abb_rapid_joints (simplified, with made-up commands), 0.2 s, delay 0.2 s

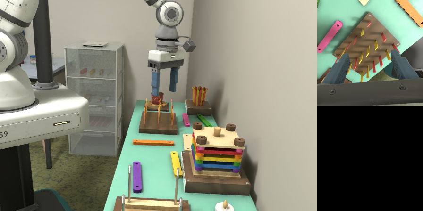R joints -60 21 117 0 42 50, 285 395 814, -1 0 -100, 17 -99 0, 70. Torso joints 357. Camera 932 -148 1040, -74 60 -31, 61 79 5
MoveAbsJ [-60.2,21.1,116.8,0.4,42.2,50.2], v10, fine, tool0;
g_MoveTo 69.8;
Set_torso [357.0];

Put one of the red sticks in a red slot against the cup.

MoveAbsJ [-56.8,25.4,113.6,-0.2,41.2,87.7], v150, fine, tool0;
g_MoveTo 18.3;
